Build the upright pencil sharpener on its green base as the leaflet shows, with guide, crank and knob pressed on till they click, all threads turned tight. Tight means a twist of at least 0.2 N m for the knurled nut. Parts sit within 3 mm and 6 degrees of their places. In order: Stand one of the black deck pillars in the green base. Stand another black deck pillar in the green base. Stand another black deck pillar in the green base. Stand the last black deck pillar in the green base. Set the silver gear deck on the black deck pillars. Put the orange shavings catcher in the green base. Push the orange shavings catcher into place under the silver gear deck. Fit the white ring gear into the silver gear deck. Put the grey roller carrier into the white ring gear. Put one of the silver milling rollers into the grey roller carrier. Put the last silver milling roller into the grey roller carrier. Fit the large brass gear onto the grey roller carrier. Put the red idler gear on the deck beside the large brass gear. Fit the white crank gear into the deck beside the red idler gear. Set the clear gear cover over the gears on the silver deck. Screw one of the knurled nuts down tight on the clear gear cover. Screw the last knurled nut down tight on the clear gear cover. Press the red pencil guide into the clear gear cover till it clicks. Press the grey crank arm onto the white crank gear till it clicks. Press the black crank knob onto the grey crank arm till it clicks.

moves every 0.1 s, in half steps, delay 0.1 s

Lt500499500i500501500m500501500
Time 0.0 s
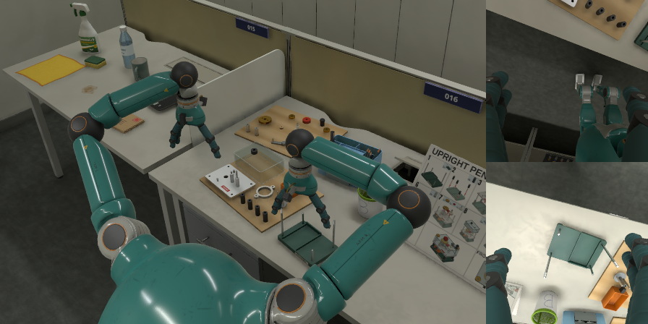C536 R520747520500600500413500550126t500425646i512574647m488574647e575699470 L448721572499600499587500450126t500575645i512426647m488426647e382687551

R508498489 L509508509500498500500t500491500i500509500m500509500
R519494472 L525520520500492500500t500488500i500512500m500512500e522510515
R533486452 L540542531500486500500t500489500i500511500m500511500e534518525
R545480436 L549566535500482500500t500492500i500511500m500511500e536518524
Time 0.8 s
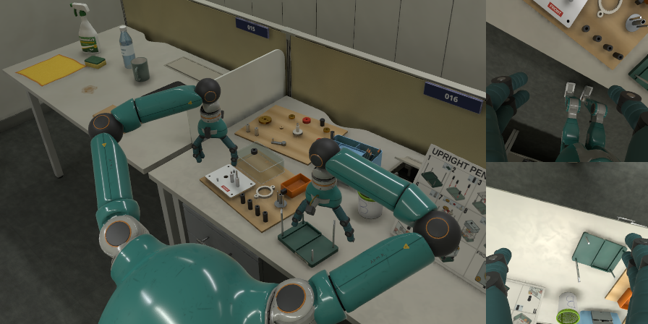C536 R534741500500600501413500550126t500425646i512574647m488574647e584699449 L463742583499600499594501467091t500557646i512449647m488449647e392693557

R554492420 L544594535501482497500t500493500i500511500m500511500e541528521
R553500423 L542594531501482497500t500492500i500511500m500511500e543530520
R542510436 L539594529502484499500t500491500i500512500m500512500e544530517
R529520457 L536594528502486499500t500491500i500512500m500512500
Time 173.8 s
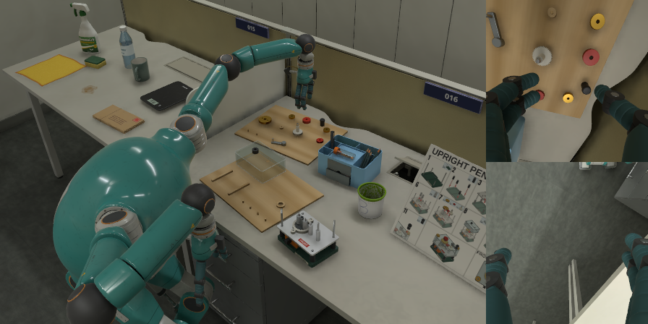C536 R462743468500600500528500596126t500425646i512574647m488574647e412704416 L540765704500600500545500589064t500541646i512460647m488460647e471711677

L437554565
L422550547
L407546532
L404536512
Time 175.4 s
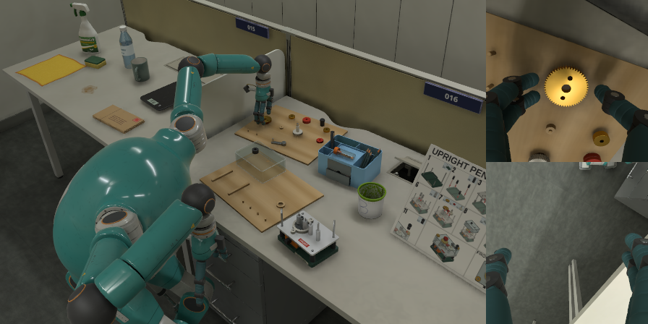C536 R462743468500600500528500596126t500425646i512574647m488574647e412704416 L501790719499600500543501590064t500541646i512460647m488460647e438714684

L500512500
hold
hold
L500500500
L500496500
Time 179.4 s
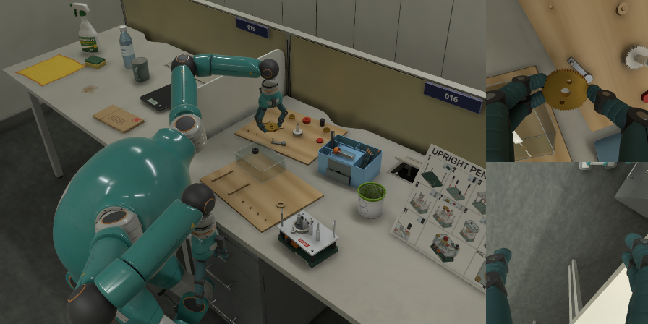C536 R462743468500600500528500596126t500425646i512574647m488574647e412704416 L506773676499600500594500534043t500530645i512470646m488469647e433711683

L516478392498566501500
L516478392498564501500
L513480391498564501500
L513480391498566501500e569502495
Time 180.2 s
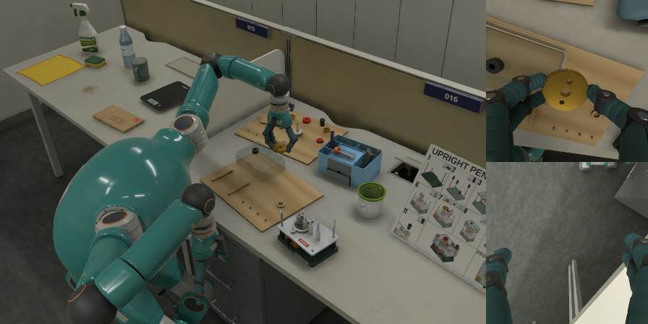C536 R462743468500600500528500596126t500425646i512574647m488574647e412704416 L512764629499600500579501439043t500530645i512470646m488469647e459710680

L513488391498566501500
L513488391498566499500
L513488391499566498500e595486437
L513490391500566500500
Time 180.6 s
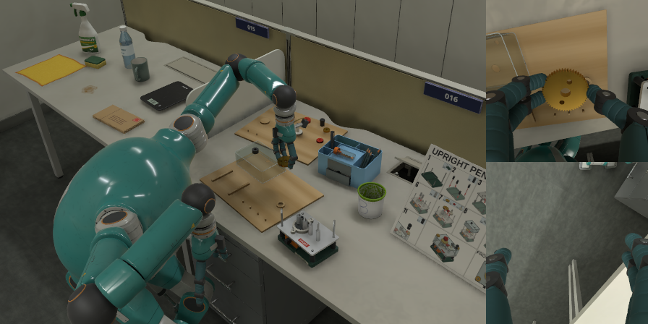C536 R462743468500600500528500596126t500425646i512574647m488574647e412704416 L516761603499600500535500406043t500530645i512470646m488469647e480709671

L513492391498566501500
L513496391498564501500
L513498391500564500500e572494408
L513502391499564498500e563494404
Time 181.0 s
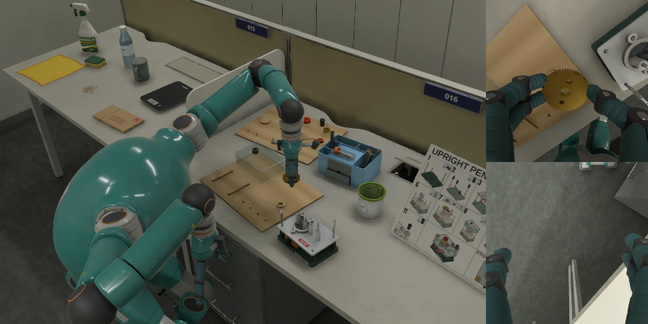C536 R462743468500600500528500596126t500425646i512574647m488574647e412704416 L519760582499600500492500400043t500530645i512470646m488469647e500707653

L513506395498562499500
L513512403498556501500
L512520414500546500500
L508522429499528498500
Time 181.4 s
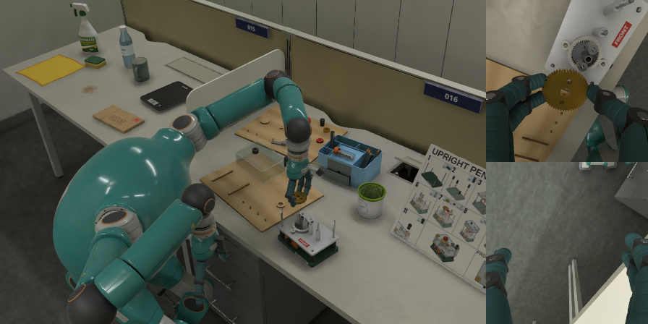C536 R462743468500600500528500596126t500425646i512574647m488574647e412704416 L521761559498600501448500414043t500530645i512470646m488469647e512707632

L506522446498514499500
L503514472
hold
hold
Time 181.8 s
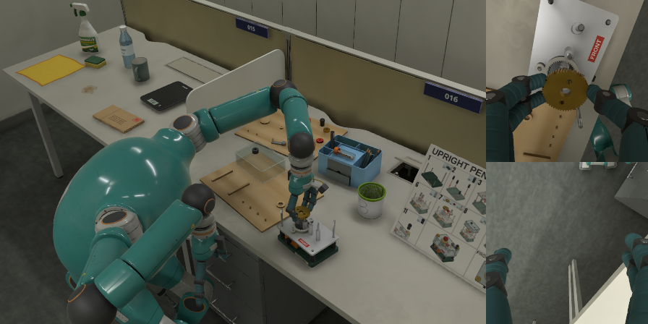C536 R462743468500600500528500596126t500425646i512574647m488574647e412704416 L523766547499600501437500423043t500530645i512470646m488469647e516710621

hold
L505504505501500502500
L509510510
L505508511502498501500
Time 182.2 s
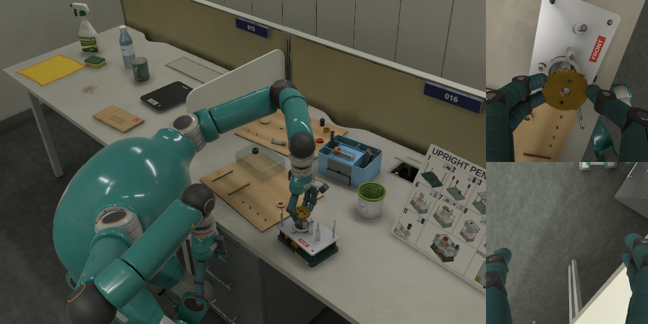C536 R462743468500600500528500596126t500425646i512574647m488574647e412704416 L524766548498600501437499423043t500530645i512470646m488469647e516710622

hold
L500498500500500500500
hold
L500500500
L499504498
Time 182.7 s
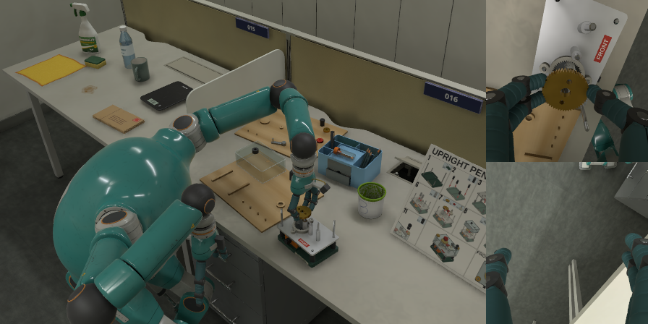C536 R462743468500600500528500596126t500425646i512574647m488574647e412704416 L524767549498600501437499422043t500530645i512470646m488469647e516711622

L501506496501500502500
L501504498
L500502500
L500502500
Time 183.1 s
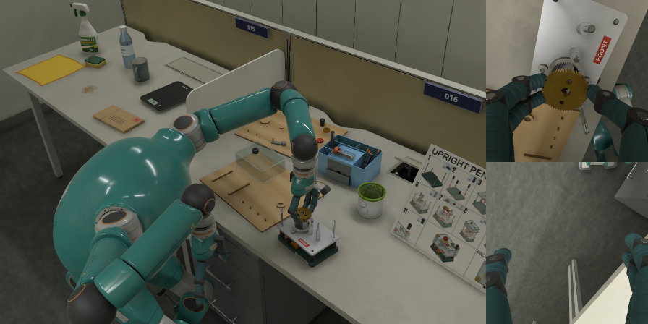C536 R462743468500600500529500596126t500425646i512574647m488574647e412704416 L524768549497600501437499422043t500530645i512470646m488469647e517711622

L500504500
L500504500
L500504500
L500504500
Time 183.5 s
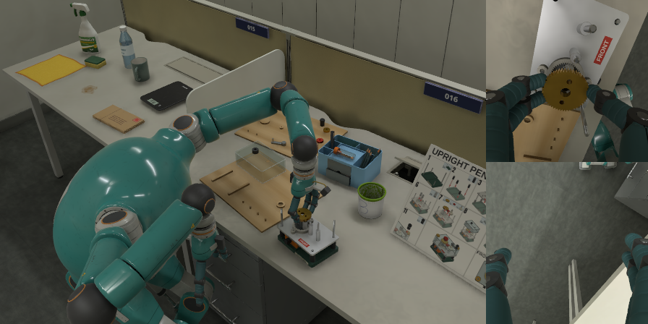C536 R462743468500600500528500596126t500425646i512574647m488574647e412704416 L524769549497600501437499422043t500530645i512470646m488469647e517712622

L498504501e499496502
L498506501e499496502
L500510500
L500512500
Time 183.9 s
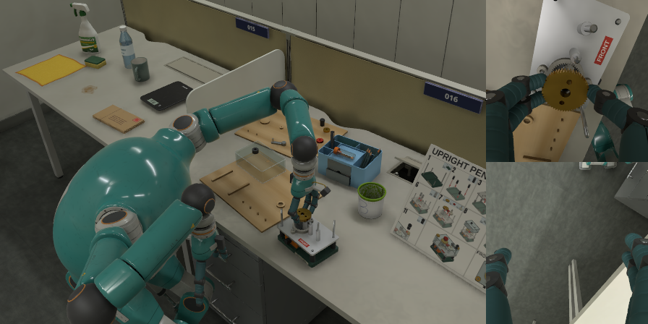C536 R462743468500600500528500596126t500425646i512574647m488574647e412704416 L524769549497600501437499422043t500530645i512470646m488469647e516711622

L500512500
Li500508499m500508498
Lt500495499i500508499m500508498
L498500501t500496500m500508498
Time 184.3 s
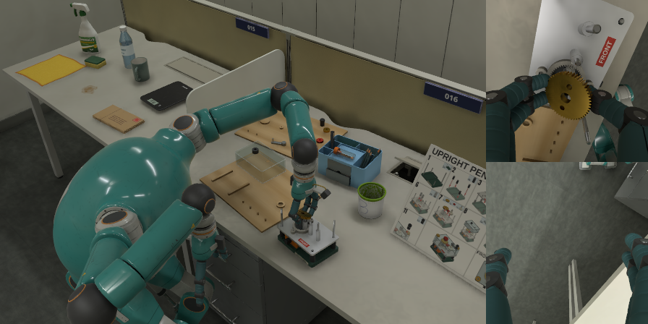C536 R463743468500600500528500596126t500425646i512574647m488574647e412704416 L524771549497600501437499422033t500524644i512474646m488473646e517712622

Li500507499
L500496500t500495500
L500480500t500495499
L501464502m500506499
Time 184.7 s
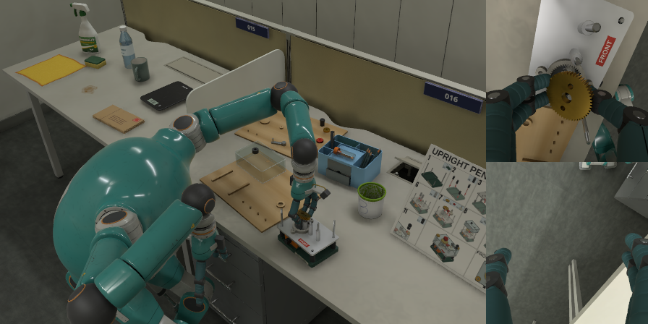C536 R462743468500600500528500596126t500425646i512574647m488574647e412704416 L524771549497600501437499422032t500524645i512475646m488475646e517712622

L497458511
L491460527
L480470555
L474478580499500498500t500495500i500506499m500506499
